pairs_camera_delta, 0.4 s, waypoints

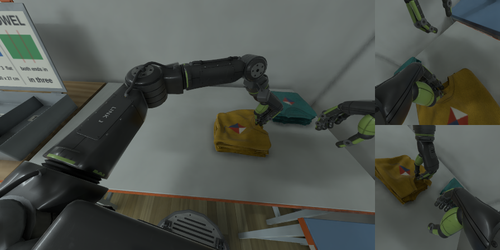R 399 26 346, 0 69 73, -13 -72 68, 44, tips 15 17 125, 21 76 125, 4 77 125, -12 76 121, -28 79 109. L 283 -12 485, 0 69 73, -99 -8 8, 0, tips 15 -37 124, 22 -49 125, 4 -46 125, -12 -47 122, -28 -49 110. Base. Camera 460, 0 -68 -73

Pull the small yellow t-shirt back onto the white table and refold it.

R: position x=-38 y=-12 z=+1 grip=+1 thumb thumb_x=+0 thumb_y=+0 thumb_z=+0 index index_x=-1 index_y=+0 index_z=+0 middle middle_x=+0 middle_y=+0 middle_z=+0 ring ring_x=+0 ring_y=+0 ring_z=+0 | L: position x=-88 y=-73 z=-63 rotation rx=+0.7 ry=-2.0 rz=+2.2 thumb thumb_x=+5 thumb_y=-31 thumb_z=-15 index index_x=-4 index_y=+20 index_z=-10 middle middle_x=+1 middle_y=+8 middle_z=-5 ring ring_x=+0 ring_y=+0 ring_z=+0 little little_x=+0 little_y=+0 little_z=+0 | base forward=+0 left=+0 turn_left=+0.0
